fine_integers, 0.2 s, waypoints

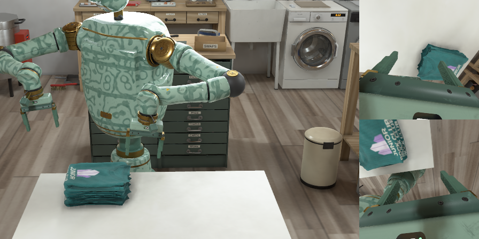R 386 -111 1020, -8 11 -99, 60 -79 -14, 100. L 325 325 1000, 8 -10 -99, 60 -79 13, 100. Base. Camera 1612 1323 1803, -77 -51 -38, -55 83 1
38590,-11102,101981,-28551,-9593,619,10039,32542,32532,99988,28617,9626,655,10003,0,0,0

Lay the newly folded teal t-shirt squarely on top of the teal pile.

38805,-11793,102244,-28533,-9582,641,10039,31880,33714,100147,28581,9626,657,10003,19,21,-6
